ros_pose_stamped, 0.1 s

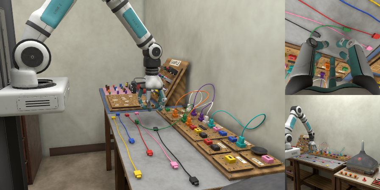R 529 97 88, 0 1 -100, 52 85 1, 44, tips 0 -30 147, 28 -9 147, 18 24 147, -18 24 146, -42 -13 147. Base. Camera 237 -888 373, 24 95 -22, 97 -24 0
pose: {position: {x: 0.5291, y: 0.0970, z: 0.0882}, orientation: {x: -0.270, y: -0.963, z: -0.005, w: 0.001}}
gripper: {position: 0.0439}
thumb: {thumb_x: 0.0000, thumb_y: -0.0298, thumb_z: 0.1466}
index: {index_x: 0.0282, index_y: -0.0089, index_z: 0.1471}
middle: {middle_x: 0.0176, middle_y: 0.0241, middle_z: 0.1466}
ring: {ring_x: -0.0178, ring_y: 0.0244, ring_z: 0.1463}
little: {little_x: -0.0419, little_y: -0.0133, little_z: 0.1468}
base: {forward: 0.0000, left: 0.0000, turn_left: 0.000}

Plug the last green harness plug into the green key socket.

pose: {position: {x: 0.5003, y: 0.1196, z: 0.0813}, orientation: {x: -0.103, y: -0.995, z: 0.005, w: 0.002}}
gripper: {position: 0.0437}
thumb: {thumb_x: 0.0000, thumb_y: -0.0295, thumb_z: 0.1466}
index: {index_x: 0.0283, index_y: -0.0090, index_z: 0.1471}
middle: {middle_x: 0.0172, middle_y: 0.0242, middle_z: 0.1466}
ring: {ring_x: -0.0178, ring_y: 0.0244, ring_z: 0.1472}
little: {little_x: -0.0299, little_y: -0.0103, little_z: 0.1468}
base: {forward: -0.0001, left: 0.0000, turn_left: 0.000}
